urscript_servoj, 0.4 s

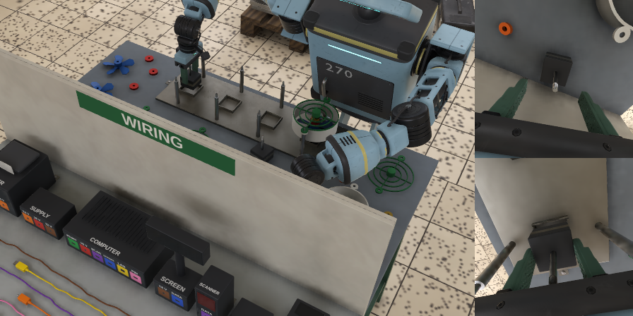R joints 79 118 -84 123 -89 65 -85, 215 -565 76, 0 0 -100, 100 0 0, 56. L joints 117 5 -112 49 -76 75 -127, 653 84 115, 11 1 -99, -20 98 -1, 78. Torso joints 457. Base. Camera 1595 431 1445, -59 -34 -73, -51 86 1
servoj([1.3847, 2.0643, -1.4582, 2.1420, -1.5568, 1.1267, -1.4853]) # right
rq_move(126) # right
servoj([2.0390, 0.0929, -1.9497, 0.8482, -1.3237, 1.3003, -2.2149]) # left
rq_move(74) # left
set_torso([0.457])
set_base([0.000, 0.000, 0.0000])

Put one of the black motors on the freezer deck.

servoj([1.3707, 2.0462, -1.4874, 2.1272, -1.5771, 1.0892, -1.4812]) # right
rq_move(153) # right
servoj([2.0392, 0.0948, -1.9498, 0.8515, -1.3240, 1.2995, -2.2138]) # left
